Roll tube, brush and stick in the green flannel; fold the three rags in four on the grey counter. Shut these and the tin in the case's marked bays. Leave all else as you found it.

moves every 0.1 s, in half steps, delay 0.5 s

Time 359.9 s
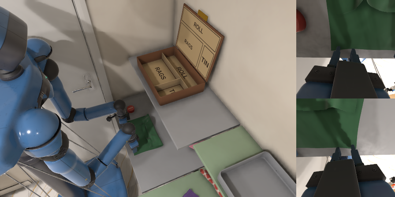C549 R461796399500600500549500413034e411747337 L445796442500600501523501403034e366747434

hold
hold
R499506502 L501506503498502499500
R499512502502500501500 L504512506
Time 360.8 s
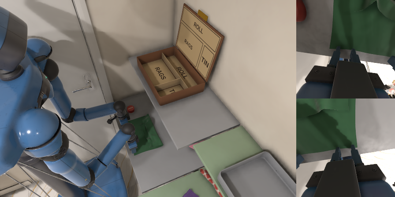C549 R460798399500600500536500407034e411747337 L444798441500600500536500407034e365747434

R500504500 L500502500
R499504502500500500493 L500502500500500500493
R499502504 L501500498
R498504506500500500490 L502500494500500500488
R498504506 L502500494
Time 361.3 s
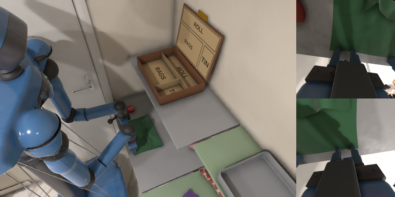C549 R460799399500600501536501407034e410747337 L445799442500600500536500407034e365747434

R498504506500498500490 L502500494500500500494
R498506506 L502500494
R498506506500500500494 L502502494500500500495
R498506506 L502502494
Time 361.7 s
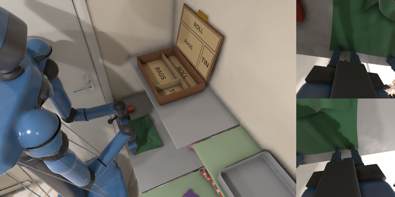C549 R460799400500600500536500407033e411747337 L445799441500600500536500407028e365747434

R498506506502500501497 L501502496500500500496
R497506507 L503502497
R495506507 L504504495500500500495
R496506505499500502500 L502504494
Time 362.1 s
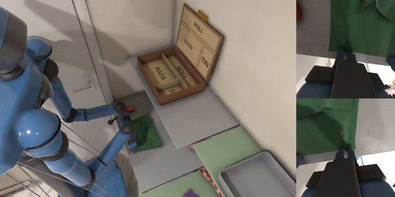C549 R460799401500600500536500407010e411747338 L445799440500600500536500407011e366747434

R499506504 L501502496
R499506504 L501504498
hold
hold
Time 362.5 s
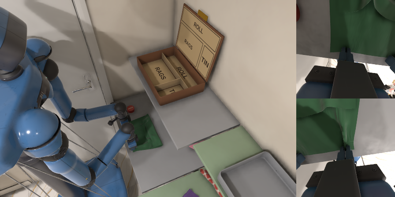C549 R459799402501600501536501407007e411747338 L446799439501600500536500407000e366747434

hold
hold
L499494502499500502517
L496488505497500501533
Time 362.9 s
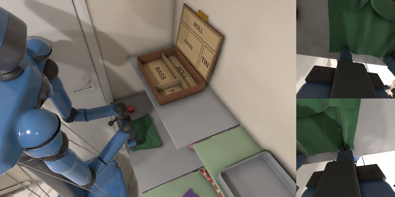C549 R459799403500600500536500407007e411747339 L446799438501600500536500407000e366747434

L495488509
L492492514499500502532
L492496516
L491500518500500500505
L492500516
L493500512
hold
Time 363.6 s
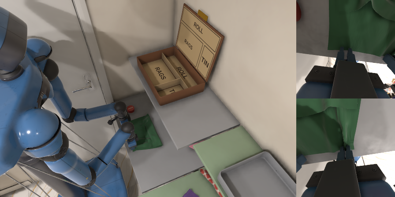C549 R459799403500600500536500407007e411747339 L445797439500600499536499407021e366747434

L499500502
hold
hold
hold
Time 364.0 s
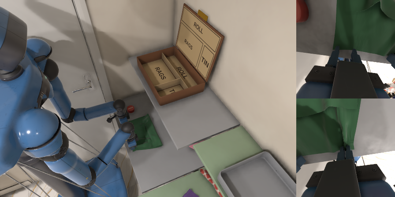C549 R459799403500600500536500407007e411747339 L443797443500600499536499407040e365747434

L502508501500498500500
L502514501503498499500
hold
L499502502500500500500
L499500502
hold
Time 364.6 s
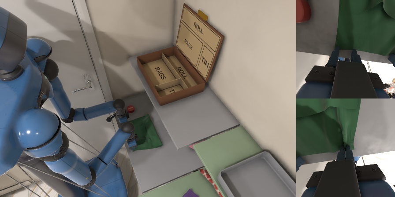C549 R459799403500600500536500407007e411747339 L443797444500600499536499407040e364747434

hold
L500502500
L500504500
hold
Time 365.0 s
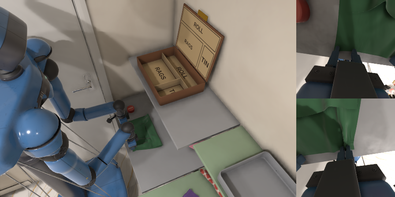C549 R459799403500600500536500407007e411747339 L443799444500600500537500407040e364747434

L502502501500500500493
hold
L501504498
hold
L500504500500500500496
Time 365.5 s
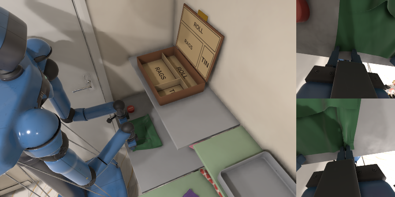C549 R459799403500600500536500407007e411747339 L443799444500600500537500407040e364747434

hold
L500504500499500502495
L501504498
L501504498500500500494
hold
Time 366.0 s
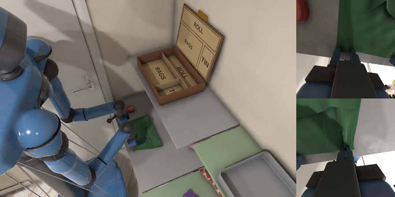C549 R459799403500600500536500407007e412747339 L443799444500600500537500407033e364747434

L500504500500500500495
hold
L500504500499500502496
L501504498
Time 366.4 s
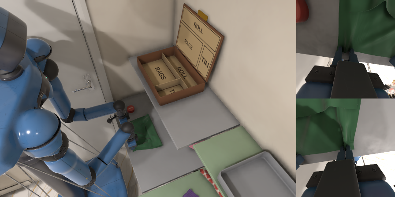C549 R459799403500600500536500407007e412747339 L443799443500600500537500407024e364747434

L501504498500500500497
hold
L500502500500500500495
L500504500
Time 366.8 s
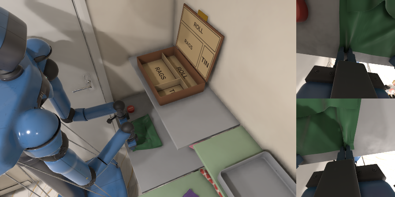C549 R459799403500600500536500407007e412747339 L443799443501600500537500407014e364747434

L500504500
hold
hold
hold
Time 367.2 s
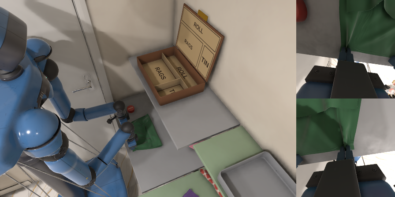C549 R459799403500600501536500407007e412747339 L444799443500600500537500407005e364747434

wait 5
R501496498501500498500 L502494501501500498500
R503482499502500494500 L504482500501500496500
R506468502504500491500 L507468498503500493500
R509460504504500489500 L511458500504502489500
R512456502504500489500 L514456503505502487500
R516458504504500489500 L515458506505500487500
R521460508505500487500 L521460508504500489500
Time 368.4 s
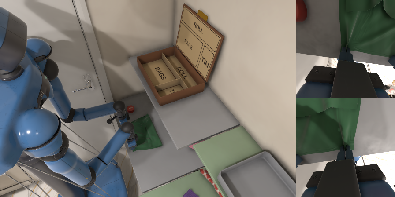C549 R459799403501600501536500407007e411747338 L444799442501600500537500407002e364747434

R524460509505500487500 L526460510504500489500
R528462511505500487500 L528462511505500487500
R530464512505500487500 L528466511505500487500
R532468512505500487500 L530470512505500487500
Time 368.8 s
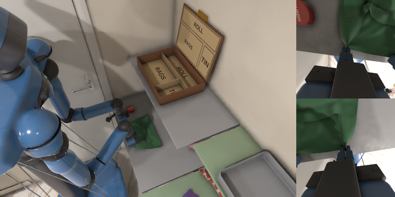C549 R461791403508600504536500407007e410747337 L446791443509600503536500407002e363747434

R532474512502500488500 L534472513505500487500
R535476514502500488500 L537476514505500487500
R539478515504500489500 L537478514504500489500
R535482514504500489500 L535482514504500491500
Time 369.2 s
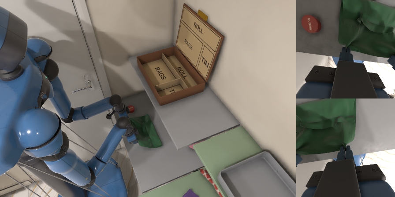C549 R466782405518598508536501407007e411747338 L451782445518598507536500407002e364747434

R532486512504500491500 L534486513504500491500
R526490510503500493500 L526490510503500493500
R517494507502500494500 L519494507502500494500
R509496504 L507498503
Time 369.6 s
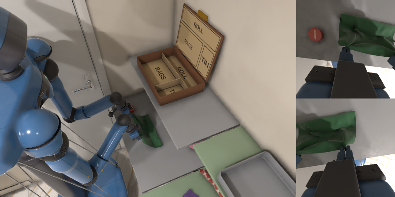C549 R474776408527596510536500407007e413747341 L458776447527596510536500407002e368747434

hold
R500500500
hold
hold
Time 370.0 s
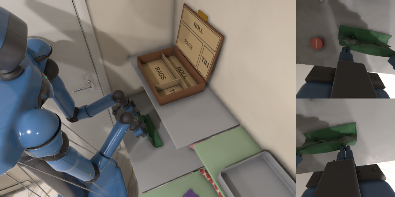C549 R481773411534593513536500407007e416747344 L466772450534593513536500407002e372747435

hold
hold
hold
hold
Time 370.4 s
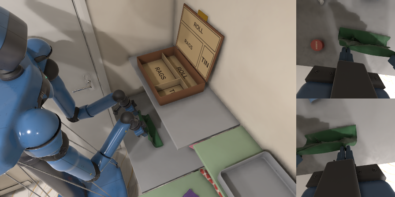C549 R482772411535593513536500407007e416746344 L467772451535593513536500407002e373747435

hold
hold
R507500503 L509500504
R519502507 L519502507
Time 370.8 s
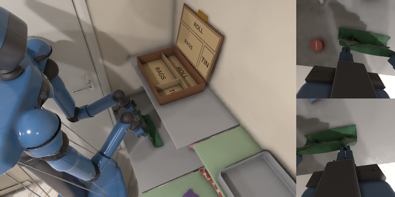C549 R482772411535593513536500407007e416746344 L467772451535593513536500407002e373747435

R528506511 L528504511
R533508515 L535508514
R535510516 L535510514501498498500
R534512513 L534512513
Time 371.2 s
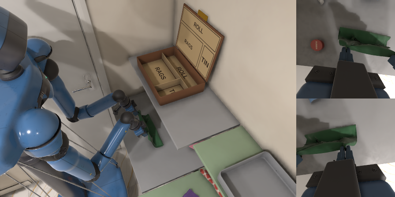C549 R482772411535593513536500407007e416746344 L467772451535593513536500407002e373747435

R530514512500500504500 L530514512499500504500
R528516511496500509500 L528516511496500511500
R526520510495500513500 L526520510495500513500
R526526510494500515500 L526524510495500513500
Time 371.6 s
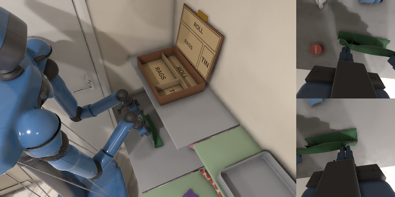C549 R487773413535593513536500407007e419746347 L472773453534593513536500407002e378747436

R527526508494500515500 L526526510494500515500
R524524509494500515500 L524524509494500515500
R524522509493500517500 L524524509493500517500
R524522509492500521500 L524522509492500521500
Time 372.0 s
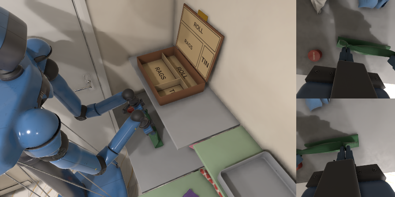C549 R494777416531594512536500407007e425744352 L479777455531594512536500407002e386746437

R524520509491500522500 L524520509491500522500
R522520509491500522500 L522518509491500522500
R518516509491500522500 L519516507491500522500
R515512506491500522500 L515514506491500522500
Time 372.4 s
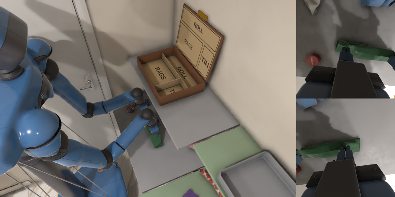C549 R500783418520598508536500407007e433741358 L485782458520598508536500407002e396743439

R511510504494500521500 L511510504492500521500
R507508503493500517500 L507506503493500517500
R506504502495500513500 L506504502495500513500
R504502501496500509500 L504502501496500509500
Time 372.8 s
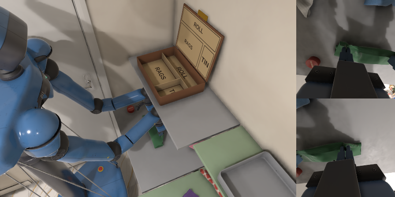C549 R506787420504600501536500407007e444734366 L490787460504600502536500407002e410737443

hold
hold
hold
hold
